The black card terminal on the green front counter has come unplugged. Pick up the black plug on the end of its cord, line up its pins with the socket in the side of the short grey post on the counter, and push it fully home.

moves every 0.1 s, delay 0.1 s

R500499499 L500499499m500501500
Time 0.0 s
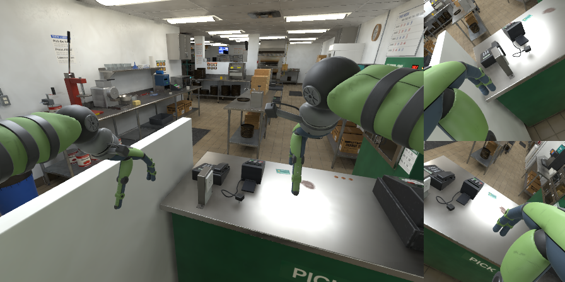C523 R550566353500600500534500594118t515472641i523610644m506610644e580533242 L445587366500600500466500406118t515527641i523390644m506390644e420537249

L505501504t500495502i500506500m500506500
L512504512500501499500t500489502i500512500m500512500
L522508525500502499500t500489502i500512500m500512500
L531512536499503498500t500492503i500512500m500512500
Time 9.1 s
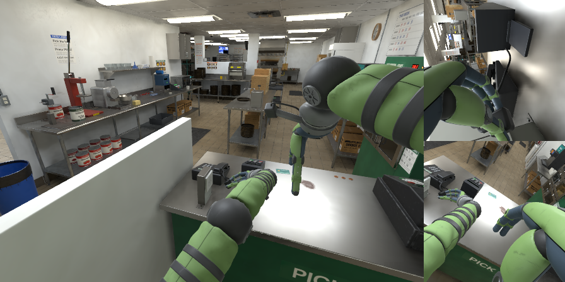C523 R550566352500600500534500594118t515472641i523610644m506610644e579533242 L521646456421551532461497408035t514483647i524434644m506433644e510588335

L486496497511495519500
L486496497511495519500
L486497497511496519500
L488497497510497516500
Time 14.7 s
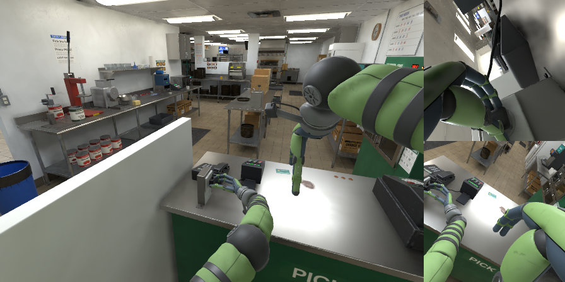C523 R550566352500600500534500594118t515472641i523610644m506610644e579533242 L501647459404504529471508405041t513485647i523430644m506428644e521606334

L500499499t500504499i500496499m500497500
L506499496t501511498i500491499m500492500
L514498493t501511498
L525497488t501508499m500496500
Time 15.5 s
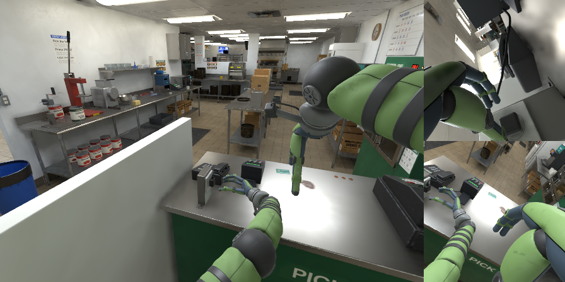C523 R550566352500600500534500594118t515472641i523610644m506610644e579533242 L515645453404504529471507405062t514497645i523420643m506420644e524607331

L525484482
L514489489
hold
L500498498
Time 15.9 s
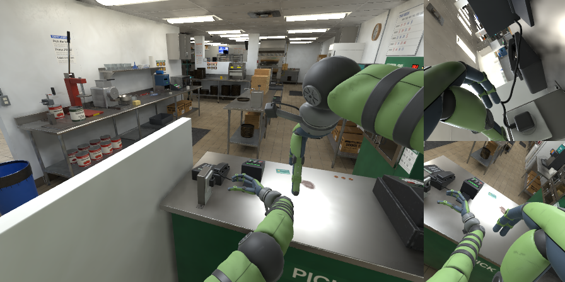C523 R550566352500600500534500594118t515472641i523610644m506610644e579533242 L524640447404504529471507405062t514497645i523420643m506420644e527605327

hold
hold
hold
hold
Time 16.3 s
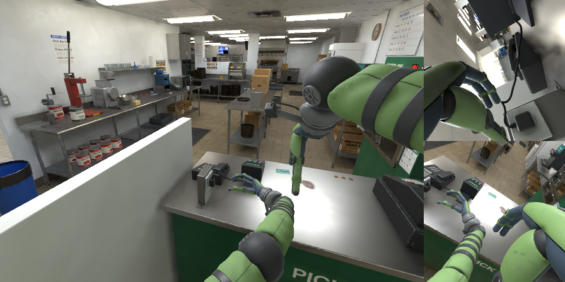C523 R550566352500600500534500594118t515472641i523610644m506610644e579533242 L524640447404504529471507405062t514497645i523420643m506420644e527605327

hold
L498499500
hold
hold
hold
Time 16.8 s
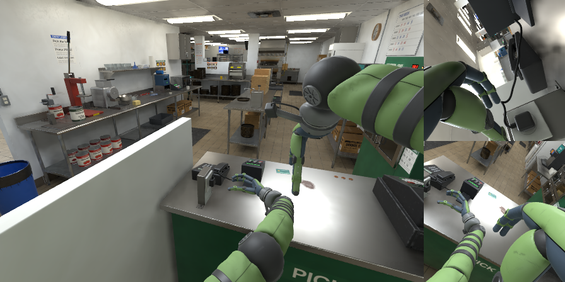C523 R550566352500600500534500594118t515472641i523610644m506610644e579533242 L524640447404504529471508405062t514497645i523420643m506420644e527605327

hold
hold
hold
hold
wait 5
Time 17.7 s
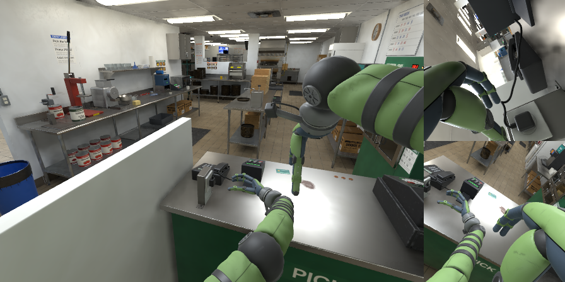C523 R550566352500600500534500594118t515472641i523610644m506610644e579533242 L524640447404504529471508405062t514497645i523420643m506420644e527605327

hold
hold
hold
hold
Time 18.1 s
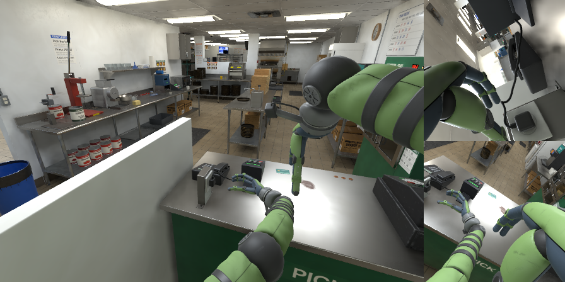C523 R550566352500600500534500594118t515472641i523610644m506610644e579533242 L524640447404504529471508405062t514497645i523420643m506420644e527605327

done
